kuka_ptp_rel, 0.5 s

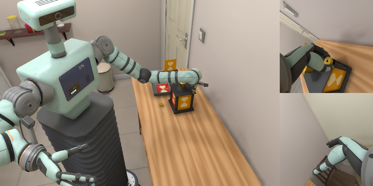R joints 3 77 25 127 -131 56 -86, 447 -342 581, 61 75 -27, 77 -63 0, 81, tips 13 -10 103, 18 89 104, 3 90 105. L joints 31 27 11 66 26 -126 128, 467 529 177, 0 1 -100, 23 -97 -1, 22, tips 13 -22 104, 20 -57 105, 6 -57 105. Torso joints 426. Base. Camera 709 -502 1008, -41 65 -63, 87 49 -6

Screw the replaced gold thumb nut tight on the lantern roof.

R: PTP_REL {A1 0.33, A2 0.05, A3 -0.56, A4 -0.29, A5 -0.06, A6 -0.20, A7 0.03}
L: PTP_REL {A1 -16.37, A2 17.75, A3 -11.15, A4 16.59, A5 16.84, A6 37.37, A7 -51.25}
L: GRIP(6.7)
L: SET_thumb({thumb_x -0.1, thumb_y -1.6, thumb_z -0.5})
